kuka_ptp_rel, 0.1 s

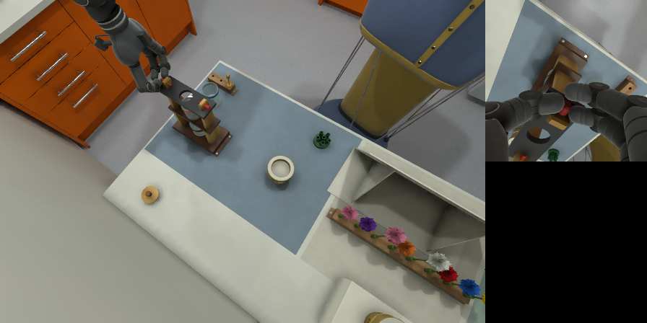R joints 124 45 -132 92 -71 33 -92, 796 -399 238, -9 16 -98, -72 -69 -5, 2, tips 0 -14 159, 15 7 159, -15 14 161. Torso joints 631. Base. Camera 885 102 782, -18 -27 -94, -76 65 -4

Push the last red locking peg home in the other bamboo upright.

GRIP(8.0)
SET_thumb({thumb_x 0.0, thumb_y -2.3, thumb_z 0.3})
SET_index({index_x 0.0, index_y 1.1, index_z 0.0})
SET_middle({middle_x 0.0, middle_y 2.3, middle_z 0.2})
